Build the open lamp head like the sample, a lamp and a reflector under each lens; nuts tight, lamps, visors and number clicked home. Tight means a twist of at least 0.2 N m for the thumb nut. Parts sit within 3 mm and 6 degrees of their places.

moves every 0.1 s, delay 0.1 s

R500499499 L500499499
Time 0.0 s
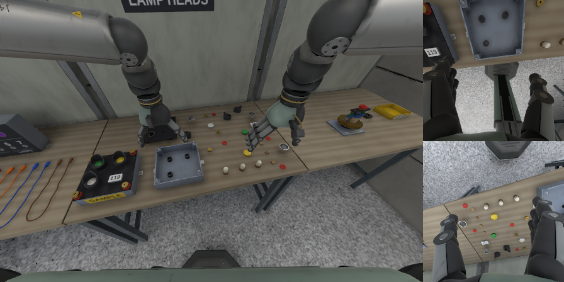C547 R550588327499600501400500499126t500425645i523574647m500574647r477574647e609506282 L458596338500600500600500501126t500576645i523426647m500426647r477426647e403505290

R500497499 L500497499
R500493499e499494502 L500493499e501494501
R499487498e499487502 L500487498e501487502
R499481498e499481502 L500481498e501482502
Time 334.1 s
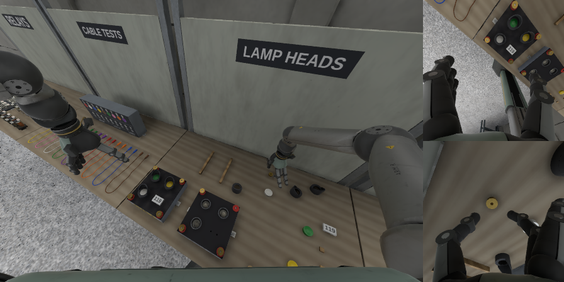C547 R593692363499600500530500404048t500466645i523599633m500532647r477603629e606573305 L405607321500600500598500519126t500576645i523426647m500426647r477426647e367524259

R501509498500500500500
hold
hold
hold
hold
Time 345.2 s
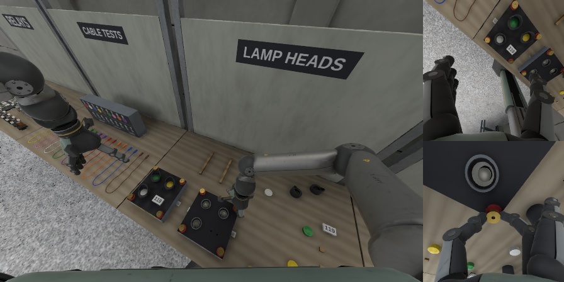C547 R532685310500600500485500599020t500480644i523589640m500517646r477584643e599587305 L405608321500600500598500519126t500576645i523426647m500426647r477426647e367524259

R500500498500498500500t500509497m500486495r500504498
R500500498500496500500t500503499m500495498r500501499
R500500498500491500500t500499500m500500501r500499500
R500501498500484500500m500501500r500499501
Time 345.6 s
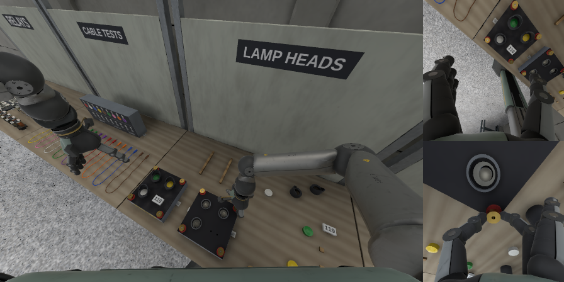C547 R532685310500600500481500598021t500480644i523589640m500518646r477585642e599587305 L405608321500600500598500519126t500576645i523426647m500426647r477426647e367524259

R500501499500468500500t500499500r500497502e497495504
R500500499500454500500t500499500m500500499
R501499499500447500500t500496500i500502498m500503499r500503498e497488506
R502499500500446501500t500496500
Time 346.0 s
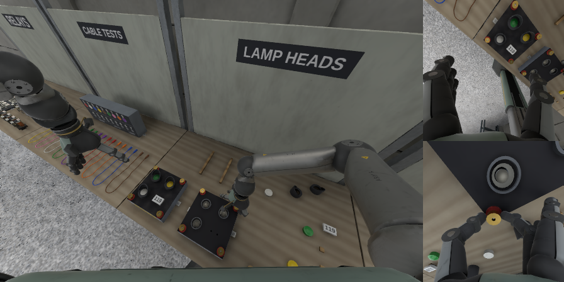C547 R531685309500600500433500575024t500478644i523589640m500520646r477583644e598585307 L405608321500600500598500519126t500576645i523426647m500426647r477426647e367524259

R501499500500447501500m500503500
R501500499500446500500i500506496r500508495e495489506
R501499499500445500500i500508494r500511492
R501499499500445500500i500509493
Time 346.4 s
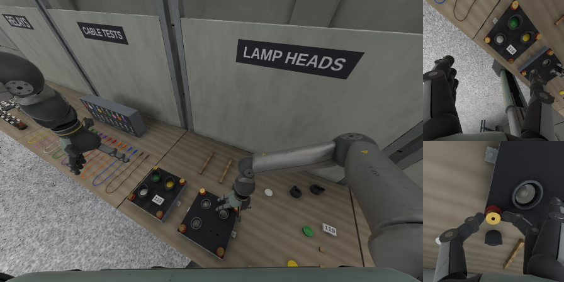C547 R531686310500600500400500504031t500475644i523594636m500523646r477590639e597580309 L405608321500600500598500519126t500576645i523426647m500426647r477426647e367524259

R501499499500446500500t500500501r500509493e496490505
R501499499500447500500i500507494
R501499499500446501500i500504496r500507494e493486506
R501500499500447501500i500504496
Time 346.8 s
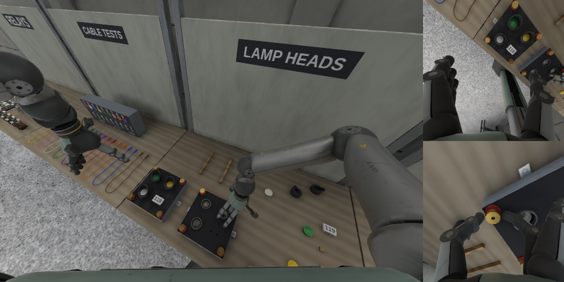C547 R531685309500600500436500423031t500475645i523601631m500523646r477599632e594574312 L405608321500600500598500519126t500576645i523426647m500426647r477426647e367524259

R501500499500447500500i500502498r500504497
R501500499500446500500
R501499499500446501500e491486505
R501499499500447501500e496491503
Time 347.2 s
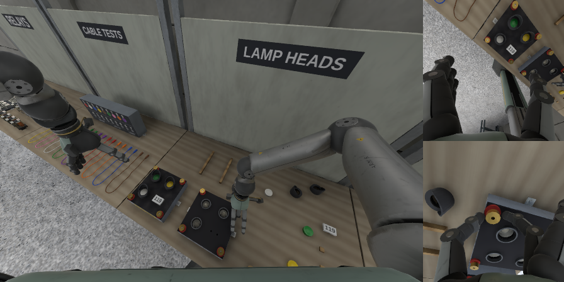C547 R531685310500600500501500400031t500475645i523603629m500523646r477602630e592571313 L405608321500600500598500519126t500576645i523426647m500426647r477426647e367524259

R501499499501446500500e500498501
R502500498501445500500
R501500499500447500500e501501500
R501500499500446500500
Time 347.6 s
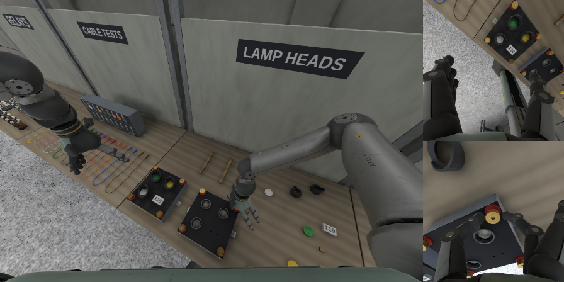C547 R531685310500600500580500440031t500475645i523603629m500523646r477603629e590568314 L405608321500600500598500519126t500576645i523426647m500426647r477426647e367524259

R501499499500447501500e504503498
R500499499500446501500
R501500499500447500500e499502500
R501499499500446500500e500501500
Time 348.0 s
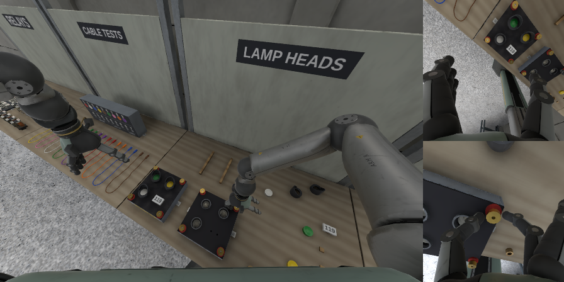C547 R531685310499600500600501507031t500475645i523603629m500523646r477603629e591568314 L405608321500600500598500519126t500576645i523426647m500426647r477426647e367524259

R501499499500447500500
R501499499500447500500
R501500499500447501500
R502500499500450501500
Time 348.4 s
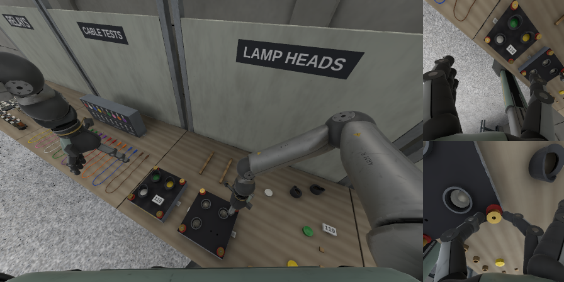C547 R531685310500600500557500582031t500475645i523603629m500523646r477603629e588565315 L405608321500600500598500519126t500576645i523426647m500426647r477426647e367524259

R501499499500468500500
R501499499
hold
hold
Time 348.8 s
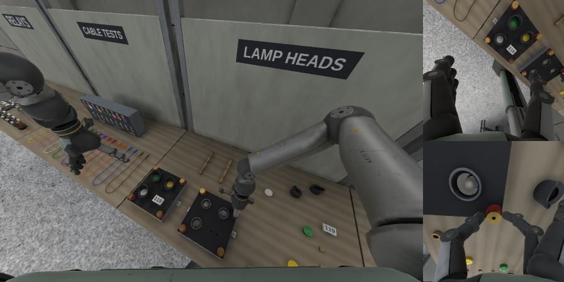C547 R531685310500600500532500595031t500475645i523603629m500523646r477603629e587564316 L405608321500600500598500519126t500576645i523426647m500426647r477426647e367524259

R501499499500502500500t500503500m500499501
R501499499500503500500t500506500m500496501
R501500499500506500500
R501500499500510500500t500506500m500494500
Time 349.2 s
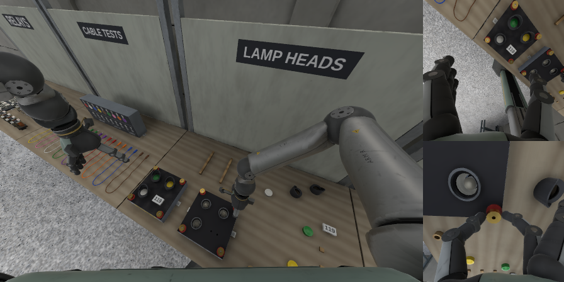C547 R531685309500600500537500593025t500479645i523603629m500521647r477603629e587564316 L405608321500600500598500519126t500576645i523426647m500426647r477426647e367524259

R501499499500517500500t500506500m500494500
R500499499501525500500t500503499m500495498
R500500499501537500500t500507497i500496504m500487495r500496504
R501500499500548500500t500512495i500494505m500481492r500494505e506509497
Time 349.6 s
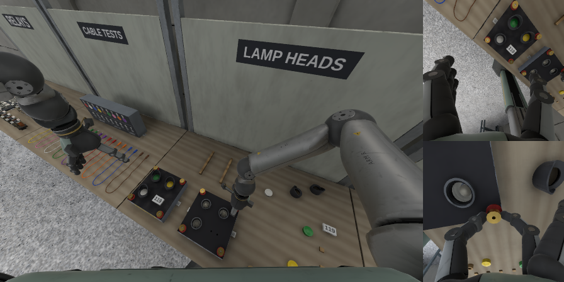C547 R531685309500600500568500573021t500480645i523602629m500519647r477602630e589567315 L405608321500600500598500519126t500576645i523426647m500426647r477426647e367524259

R501499499500553500500t500513494i500494505m500479491r500494505
R501499499500553500500t500514495i500494505r500494505
R501499499500553500500i500494505r500494505
R501499499500554500500i500494505r500494505
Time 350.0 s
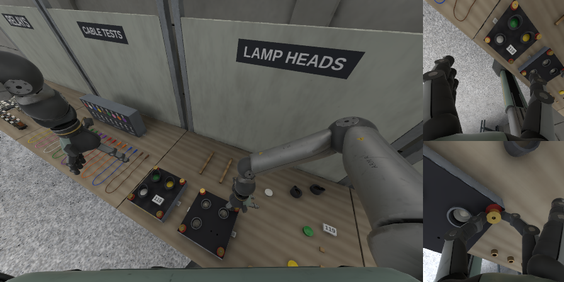C547 R531685309500600500599500512020t500481645i523596635m500518647r477596635e592570313 L405607321500600500598500519126t500576645i523426647m500426647r477426647e367524259

R501499499501552500500i500494504r500494504
R501499499501553500500
R501499499500553500500e504509496
R501499499500553500500i500496503m500480492r500496502
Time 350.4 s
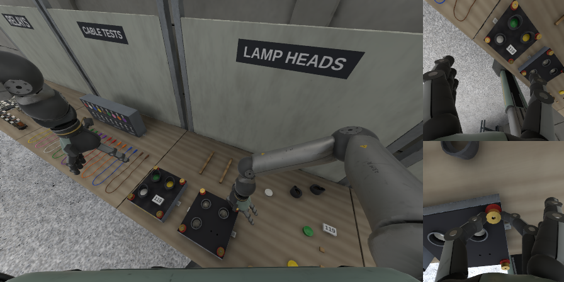C547 R531685309499600500571501430020t500481645i523589640m500518646r477589640e596577310 L405607321500600500598500519126t500576645i523426647m500426647r477426647e367524259

R501499499500553500500i500495503r500495503
R501498499500553500500
R501499498500553500500i500499500r500495503e502509496
R501499498500553500500i500499500
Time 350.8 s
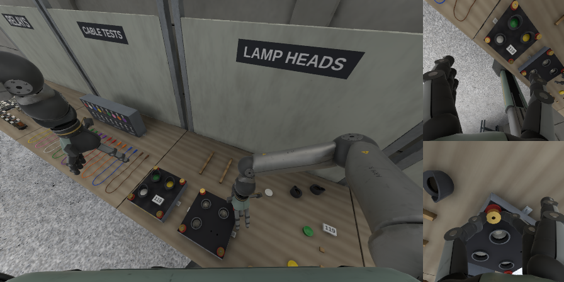C547 R531685310500600500500500400020t500481645i523584642m500518646r477584643e598581308 L405608321500600500598500519126t500576645i523426647m500426647r477426647e367524259

R501498498500554500500i500498501r500498501
R500499498500554500500i500496502
R500499498499553500500e502507497
R500498498500553500500
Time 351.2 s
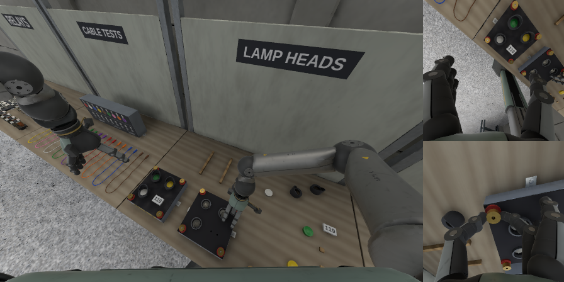C547 R531685310500600500435500424020t500481645i523582643m500518646r477582644e599585306 L405608321500600500598500519126t500576645i523426647m500426647r477426647e367524259

R500498498500553500500i500497501r500499500e499499501
R500499498500553500500e500498501
R500498498500554500500
R500498498500553500500i500498501r500497501e500498501
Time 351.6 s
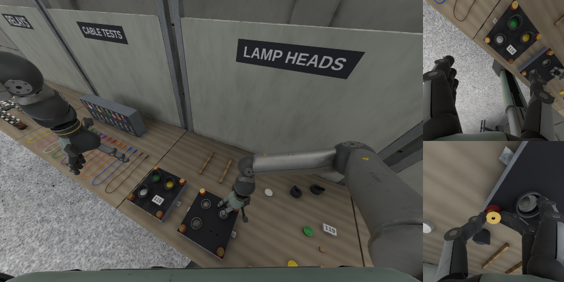C547 R532685310500600500400500493020t500481645i523579645m500518646r477581644e599586306 L405608321500600500598500519126t500576645i523426647m500426647r477426647e367524259

R500499498500554501500e499495502
R499498498500552501500
R499498498500553500500e498498502
R499498498500553500500e498496503
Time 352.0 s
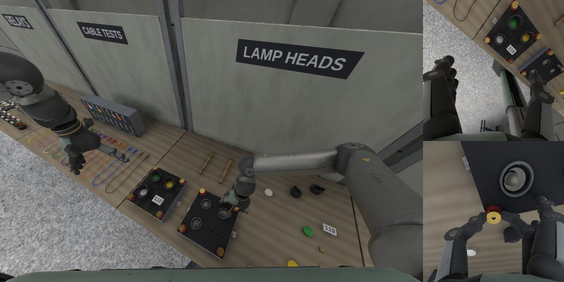C547 R532686309500600500426500567020t500481645i523577645m500518647r477578645e599586306 L405608321500600500598500519126t500576645i523426647m500426647r477426647e367524259

R499498498500553500500
R499498499500550500500
R499498499500531500500
hold
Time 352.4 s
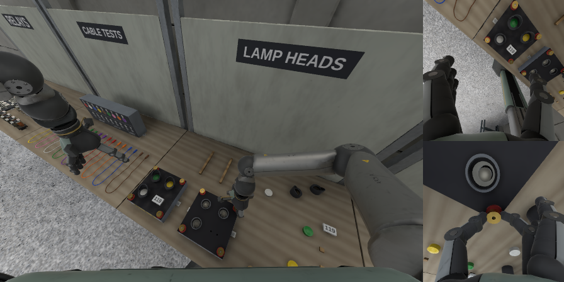C547 R532685309500600500490500600020t500481645i523577645m500518647r477578645e599587305 L405608321500600500598500519126t500576645i523426647m500426647r477426647e367524259

hold
R499498499500500501500
hold
hold
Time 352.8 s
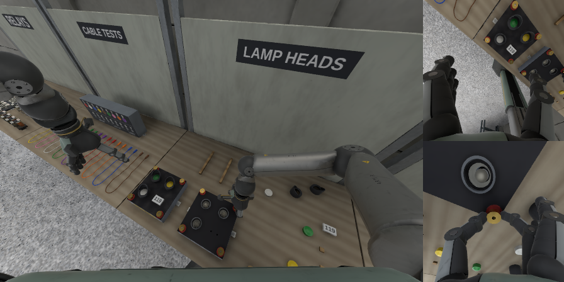C547 R532685309500600500494500600020t500481645i523577645m500518647r477578645e600588305 L405608321500600500598500519126t500576645i523426647m500426647r477426647e367524259

R499498499500498500500t500510496m500485495
R499498499500496500500t500504499m500495499
R499498499501491500500t500499500m500501500
R499498499501483501500e498494503
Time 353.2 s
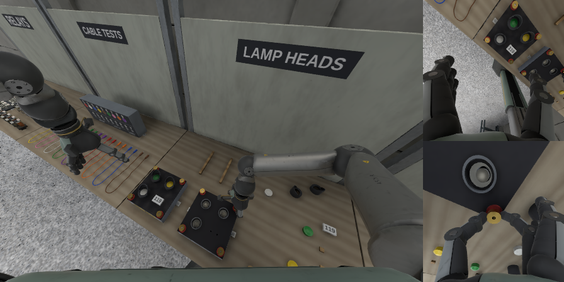C547 R532685309500600500488500599022t500480645i523577645m500520647r477578645e599588305 L405608321500600500598500519126t500576645i523426647m500426647r477426647e367524259

R500499499500468501500t500499500
R501499499500453500500t500499500m500500499
R501500499500446500500t500497500m500503500
R501500500500445500500t500494499i500508496m500505499r500508496e495489506
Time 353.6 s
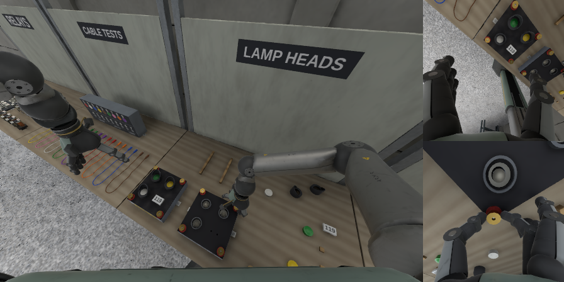C547 R531685309499600500440499580024t500478646i523577645m500520647r477578645e599585306 L405608321500600500598500519126t500576645i523426647m500426647r477426647e367524259

R501499500500445500500i500514492m500504500r500516491
R502499499500445500500t500497499i500517490m500502500r500517490
R502500498500445500500i500513491r500515490e496488506
R501499499500446500500i500511492r500510492
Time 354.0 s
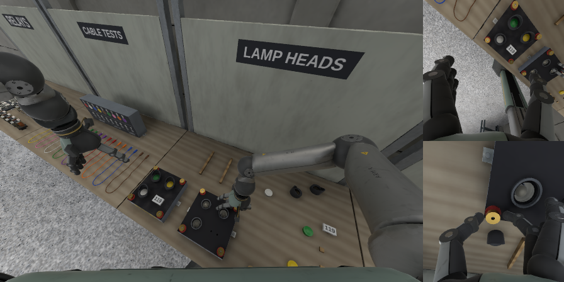C547 R531685309500600500401500510033t500474645i523592638m500524647r477593636e597581308 L405608321500600500598500519126t500576645i523426647m500426647r477426647e367524259

R500499499500446500500t500501500i500509493
R501499499500445501500r500504497
R501499499500445501500e495487505
R502500499500445500500
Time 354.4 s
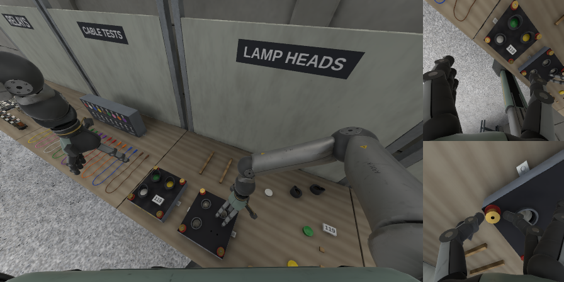C547 R531685310499600500425500434032t500474645i523601630m500524647r477602630e596576311 L405608321500600500598500519126t500576645i523426647m500426647r477426647e367524259

R501500499500445500500
R501499499500446500500e492489505
R501499499500445501500
R501499499500445501500
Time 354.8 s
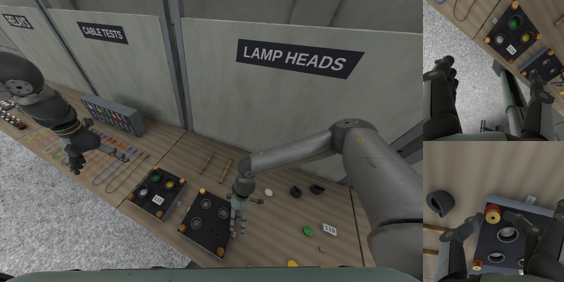C547 R531685310500600500508500400032t500475645i523602630m500524647r477602629e592570313 L405608321500600500598500519126t500576645i523426647m500426647r477426647e367524259

R501500499500445500500e496497502
R501499499501445500500
R501500498500445501500e501502499
R501499499500445501500
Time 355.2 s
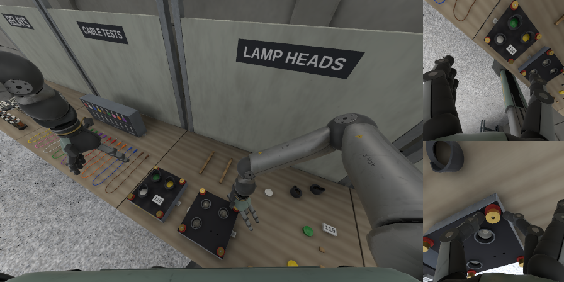C547 R531685310500600500578500438032t500475645i523602630m500524647r477602629e591568314 L405608321500600500598500519126t500576645i523426647m500426647r477426647e367524259

R501500499500445500500e499502500
R501499500501445500500e500501500
R501500499500446500500
R501499499500446500500e501500500
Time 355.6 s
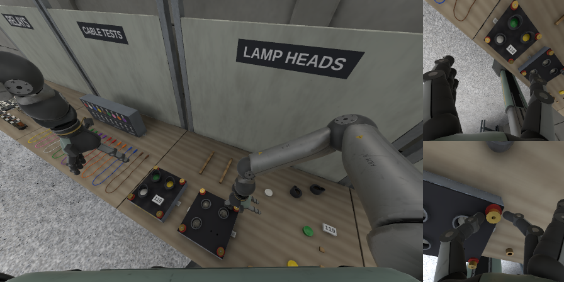C547 R531685310500600500600500505032t500475645i523602630m500524647r477602629e591569314 L405608321500600500598500519126t500576645i523426647m500426647r477426647e367524259

R501499499500445501500
R502500499500446501500
R501500499500445500500
R501499499500449500500
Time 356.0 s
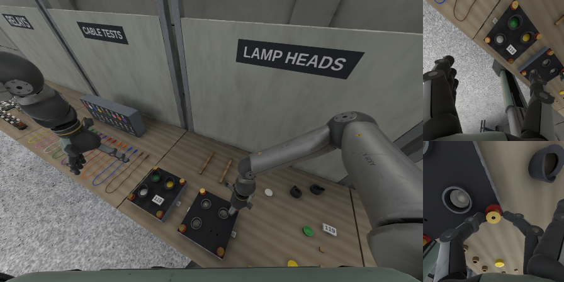C547 R531685310500600500556500583032t500475645i523602630m500524647r477602629e588566315 L405608321500600500598500519126t500576645i523426647m500426647r477426647e367524259

R501499499500468500500
R501499499500488500500
hold
hold
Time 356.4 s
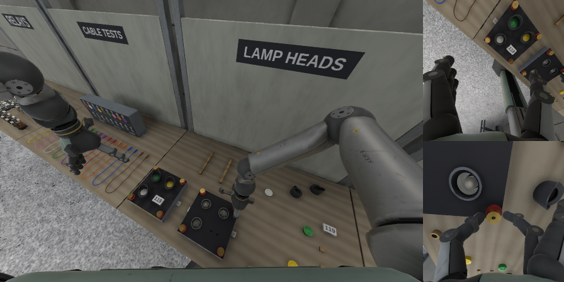C547 R531685310500600500530500595032t500475645i523602630m500524647r477602629e587564316 L405608321500600500598500519126t500576645i523426647m500426647r477426647e367524259

R501500498500502500500t500501500m500498500
R501500498500504500500t500504500m500495500
R500499499500506500500m500495500
R501499500500510501500t500504500m500495500
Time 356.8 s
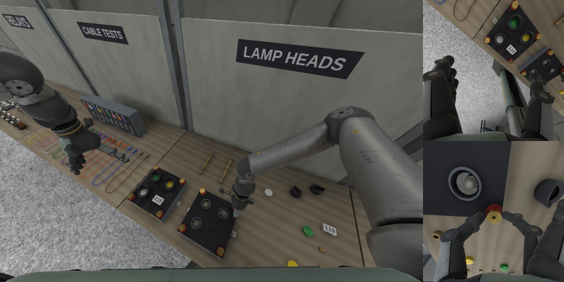C547 R531685309500600500535500594026t500477645i523602630m500521647r477602629e587564316 L405608321500600500598500519126t500576645i523426647m500426647r477426647e367524259

R501499499500517501500t500504500m500495500
R501499499500526500500t500504501m500499500
R500500499500538500500t500501500m500496499
R501500499500548500500t500505498i500497503m500488496r500498502
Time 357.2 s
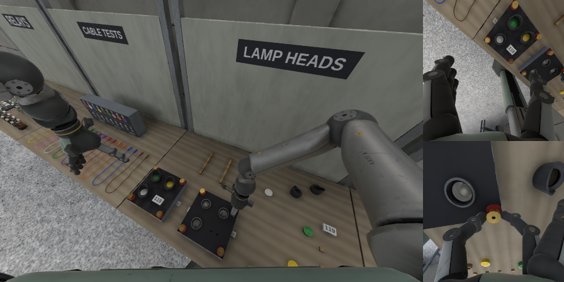C547 R531685309500600500561501579023t500479645i523602630m500520647r477602629e589566315 L405608321500600500598500519126t500576645i523426647m500426647r477426647e367524259

R501500499500552499500t500510496i500494505m500480492r500494505e506510497
R500499499500552499500t500512495m500480491r500494505
R500499499501553500500t500513495i500494505m500480492r500494505
R500499499501553500500i500494505r500494505
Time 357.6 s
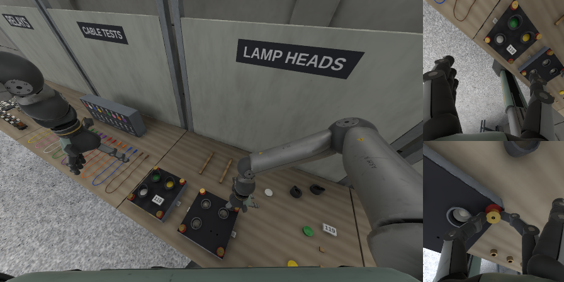C547 R531685309500600500599500513020t500480644i523597634m500518646r477597634e592571313 L405608321500600500598500519126t500576645i523426647m500426647r477426647e367524259

R500499499500553500500i500493505r500494505
R500499499500554500500r500494504e504510496
R500499499500554500500
R500499499500553500500i500496503r500497502
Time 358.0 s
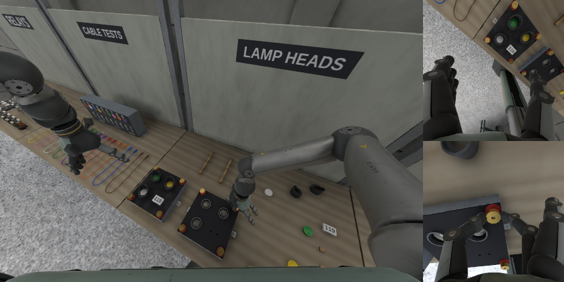C547 R531685310500600500579500438020t500480644i523590639m500518646r477590639e595576311 L405608321500600500598500519126t500576645i523426647m500426647r477426647e367524259

R501499499500554500500i500495503r500495503
R501499499500552500500i500496502e503508496
R500499499500553500500i500499500r500497502
R500499499500553500500i500499500r500498501
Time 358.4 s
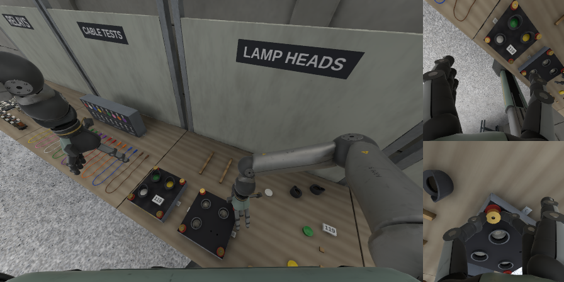C547 R531685310499600500510500400020t500480644i523585642m500518646r477586642e597581309 L405608321500600500598500519126t500576645i523426647m500426647r477426647e367524259

R501499499500553500500i500497502
R501499499500554500500
R500498498500554499500i500496502r500499501e502508497
R500499498500554499500i500499500r500498501e499503500
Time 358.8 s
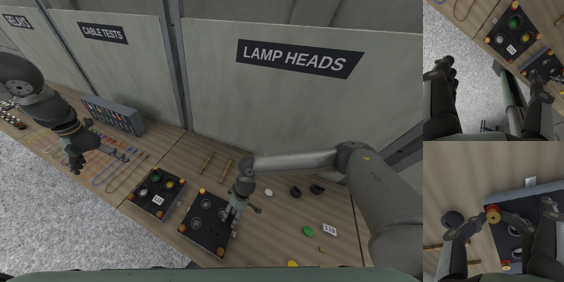C547 R531685310500600500428500431020t500480644i523582644m500517646r477584643e599586306 L405608321500600500598500519126t500576645i523426647m500426647r477426647e367524259

R500499499500553500500r500499500e498497502
R500498498500553500500i500499500r500501499
R500498498500554500500i500497501r500499500e501502499
R501499498500554500500e499496502
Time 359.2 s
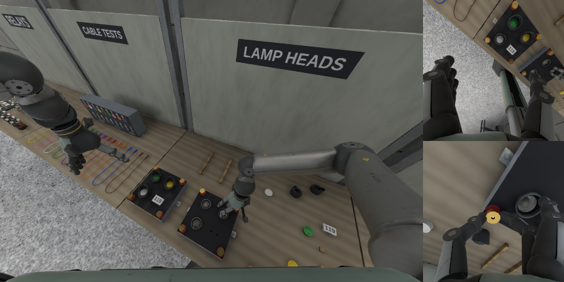C547 R531685309500600500400500494020t500480645i523581644m500517646r477583643e599586306 L405608321500600500598500519126t500576645i523426647m500426647r477426647e367524259

R500499498500552500500
R500498498500553500500i500498501r500497501e500501500
R500498498500554500500e499497502
R500499498500553500500r500497501e499498501
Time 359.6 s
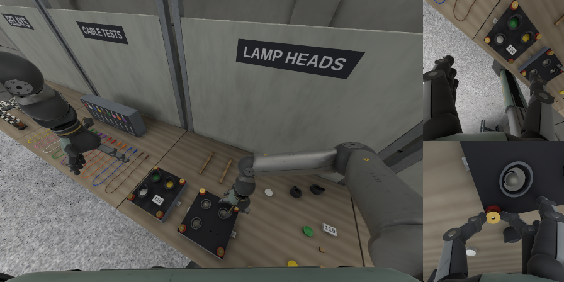C547 R531685310500600500426500567020t500480645i523578645m500517646r477580644e599586306 L405608321500600500598500519126t500576645i523426647m500426647r477426647e367524259

R500499498500554500500
R500498498500550500500
R500498498500531500500
R500498498500512500500
